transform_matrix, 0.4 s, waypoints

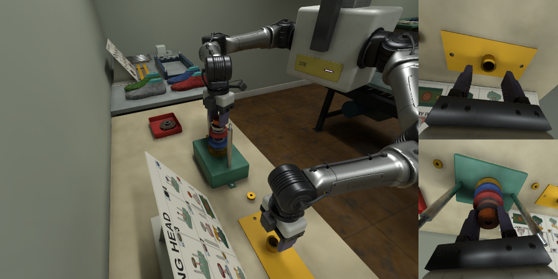R 578 -4 214, 0 0 -100, -23 97 0, 37. L 639 348 75, 0 0 -100, 19 98 0, 58. Base. Camera 907 492 572, -40 -69 -60, -85 52 -4
right matrix: -0.974 -0.227 -0.004 0.578 -0.227 0.974 0.002 -0.004 0.003 0.003 -1.000 0.214; gripper: 0.037
left matrix: -0.983 0.185 0.000 0.639 0.185 0.983 -0.002 0.348 0.000 -0.002 -1.000 0.075; gripper: 0.058
base: 0.000 0.000 0.000

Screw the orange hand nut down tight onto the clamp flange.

right matrix: -0.740 0.672 -0.003 0.579 0.672 0.740 -0.004 -0.002 -0.001 -0.005 -1.000 0.214; gripper: 0.027
left matrix: -0.983 0.185 0.000 0.640 0.185 0.983 -0.001 0.348 0.000 -0.001 -1.000 0.076
